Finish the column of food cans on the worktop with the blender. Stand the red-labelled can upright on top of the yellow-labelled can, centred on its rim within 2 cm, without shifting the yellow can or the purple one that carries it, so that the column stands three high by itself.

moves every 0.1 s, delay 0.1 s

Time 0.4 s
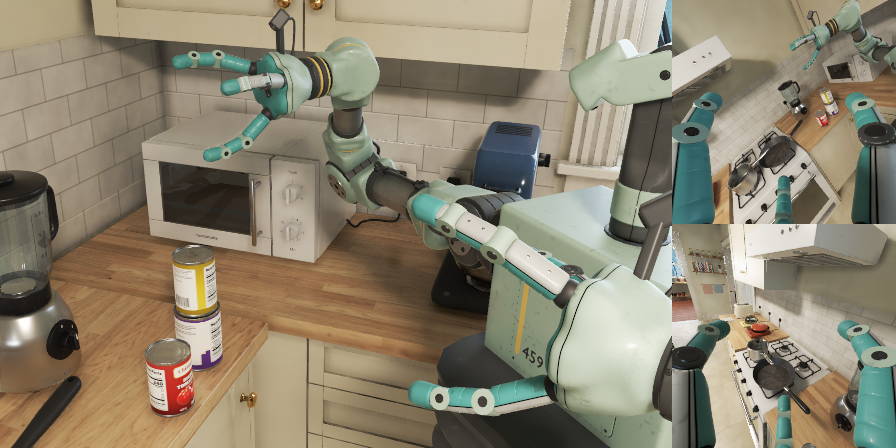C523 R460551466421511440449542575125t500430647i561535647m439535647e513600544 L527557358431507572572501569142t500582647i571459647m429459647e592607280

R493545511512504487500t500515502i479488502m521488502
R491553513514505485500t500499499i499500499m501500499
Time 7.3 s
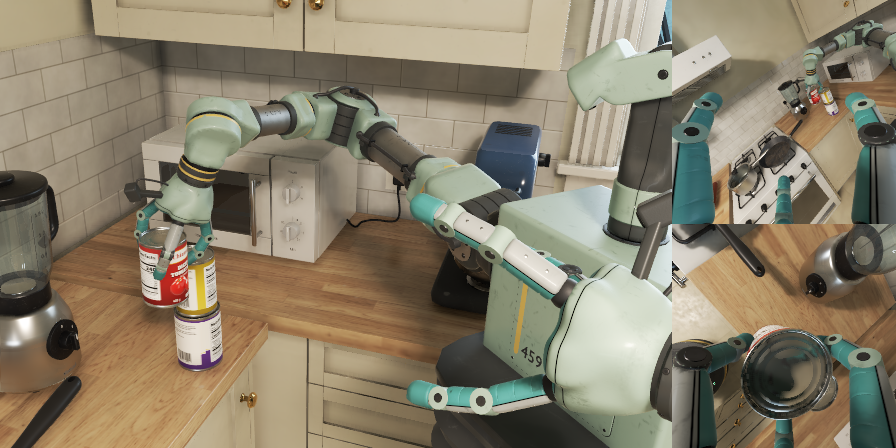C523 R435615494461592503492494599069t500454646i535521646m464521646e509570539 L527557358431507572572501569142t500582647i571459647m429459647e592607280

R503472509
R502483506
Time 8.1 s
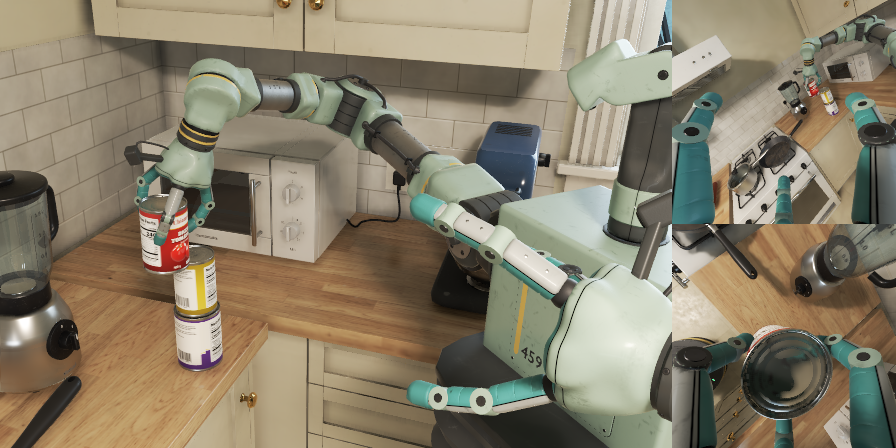C523 R435607498461592503492493599069t500454646i535521646m464521646e511567539 L526557358431507572572501569142t500582647i571459647m429459647e592607280

R510494529
R510494533
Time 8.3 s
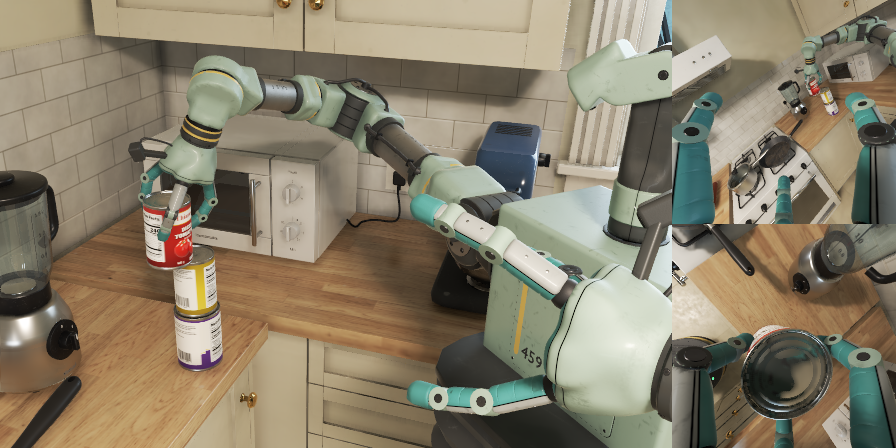C523 R436606503462592503492494599069t500454646i535521646m464521646e513571542 L527557358431507572572501569142t500582647i571459647m429459647e592607280

R510496533501501499500e506526509
R510497531e507522508
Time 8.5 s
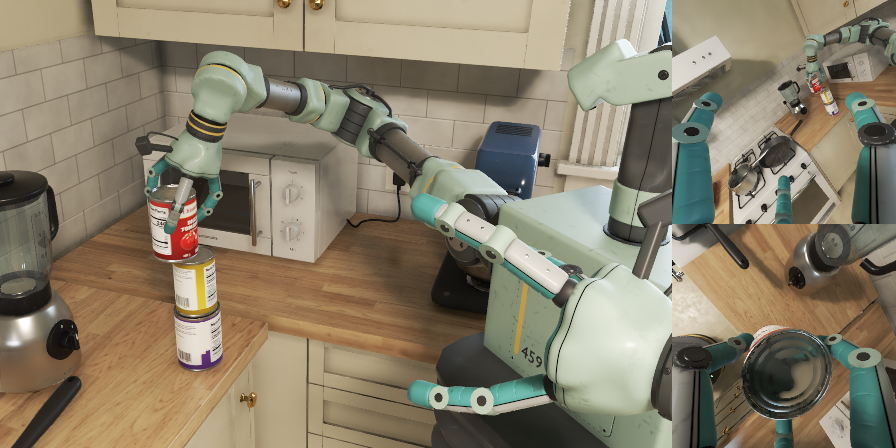C523 R437606507462593503492494599069t500454646i535521646m464521646e514573543 L527556358431507572572501569142t500582647i571459647m429459647e592607280

R510501530e511513508
R511505529501500499500e519498509
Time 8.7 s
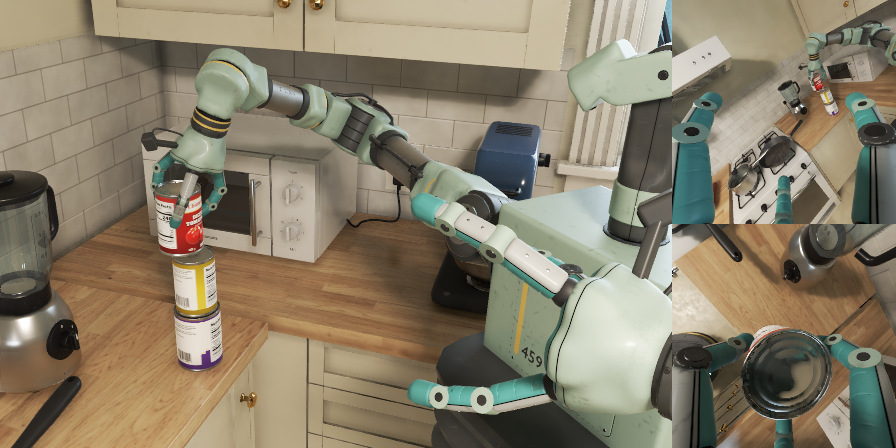C523 R438606512463593503492493599069t500454646i535521646m464521646e515578544 L527557358431507572572501569142t500582647i571459647m429459647e592607280

R511509525
R509512518
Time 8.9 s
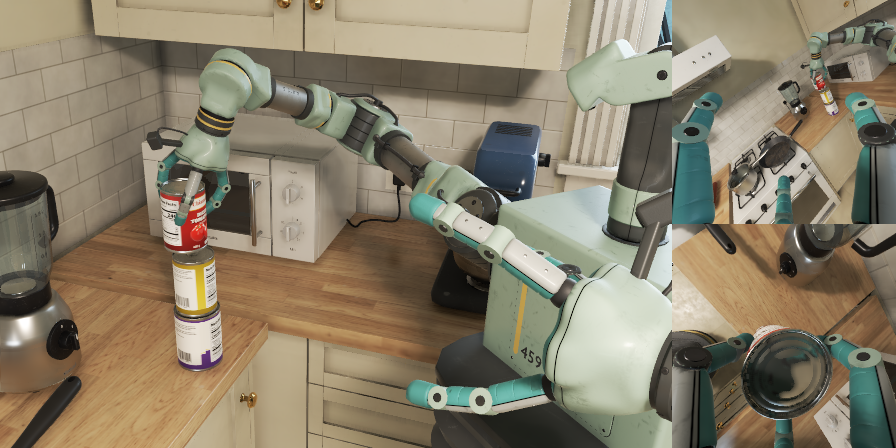C523 R439607517463593504492493599069t500454646i535521646m464521646e517578546 L526557358431507572572501569142t500582647i571459647m429459647e592607280

R506511510
R504510504
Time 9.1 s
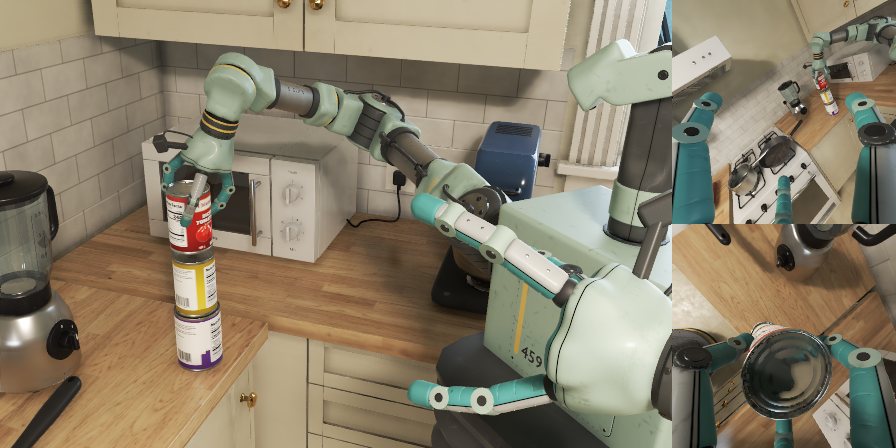C523 R440609520464593504492493599069t500454646i535521646m464521646e521577547 L527556358431507572572501569142t500582647i571459647m429459647e593607280

R502507501
R502504499
